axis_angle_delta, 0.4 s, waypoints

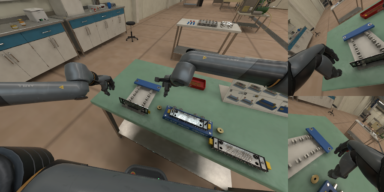R 549 -55 132, 2 7 -100, 100 1 2, 61, tips 17 8 123, 27 86 125, 6 85 124, -16 86 121. L 494 270 132, 0 -7 -100, -100 5 0, 30, tips 17 -23 124, 26 -70 125, 6 -70 125, -15 -71 121. Base. Camera 128 12 542, 65 9 -75, 14 -99 0

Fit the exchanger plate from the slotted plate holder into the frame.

right position: 0.0 -0.1 0.0; gripper: 6.1; thumb: 0.0 0.0 0.0; index: 0.0 0.0 0.0; middle: 0.0 0.0 0.0; ring: 0.0 0.0 0.0
left position: 0.1 -0.2 0.0; gripper: 3.0; thumb: 0.0 0.0 0.0; index: 0.0 0.0 0.0; middle: 0.0 0.0 0.0; ring: 0.0 0.1 0.0
base: -3.5 0.2 -7.6
